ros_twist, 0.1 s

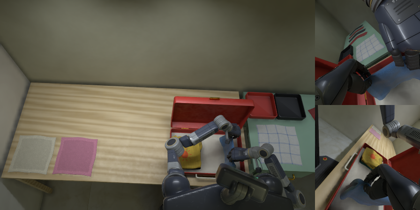R 297 -184 928, 0 0 -100, 15 99 0, 4, tips 14 41 123, 20 60 126, 5 60 125, -13 54 122, -28 56 109. L 451 -190 928, 0 -1 -100, -6 100 -1, 4, tips 16 -42 122, 21 -62 126, 4 -60 125, -12 -54 122, -27 -56 110. Base. Camera -120 323 2450, 46 -2 -89, 0 -100 3

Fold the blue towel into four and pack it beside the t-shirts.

right_twist: {linear: {x: 0.002, y: 0.066, z: -0.026}, angular: {x: 0.00, y: 0.00, z: 0.00}}
right_gripper: {position: 0.000}
right_thumb: {thumb_x: 0.000, thumb_y: 0.000, thumb_z: 0.000}
right_index: {index_x: 0.000, index_y: 0.000, index_z: 0.000}
right_middle: {middle_x: 0.000, middle_y: 0.000, middle_z: 0.000}
right_ring: {ring_x: 0.000, ring_y: 0.000, ring_z: 0.000}
right_little: {little_x: 0.000, little_y: 0.000, little_z: 0.000}
left_twist: {linear: {x: -0.001, y: 0.061, z: -0.020}, angular: {x: 0.00, y: 0.00, z: 0.00}}
left_gripper: {position: 0.000}
left_thumb: {thumb_x: 0.000, thumb_y: 0.000, thumb_z: 0.000}
left_index: {index_x: 0.000, index_y: 0.000, index_z: 0.000}
left_middle: {middle_x: 0.000, middle_y: 0.000, middle_z: 0.000}
left_ring: {ring_x: 0.000, ring_y: 0.000, ring_z: 0.000}
left_little: {little_x: 0.000, little_y: 0.000, little_z: 0.000}
cmd_vel: {linear: {x: 0.000, y: 0.000}, angular: {z: 0.00}}
